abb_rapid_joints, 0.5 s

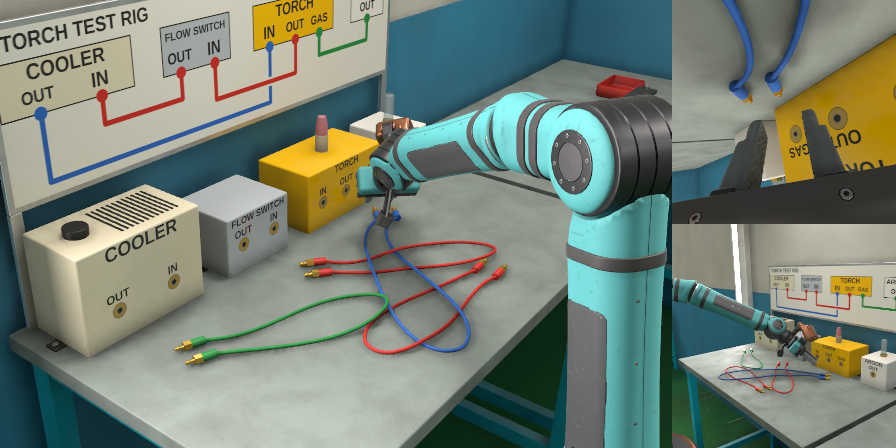R joints 54 7 110 -35 18 43, 501 -663 70, 29 -70 -66, 92 38 0, 32. Camera 220 771 750, 22 -86 -45, -97 -26 2
MoveAbsJ [53.5,7.0,109.6,-35.3,18.2,43.3], vmax, fine, tool0;
g_MoveTo 32.4;

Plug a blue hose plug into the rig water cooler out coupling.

MoveAbsJ [53.7,7.6,109.5,-40.0,17.8,48.5], vmax, fine, tool0;
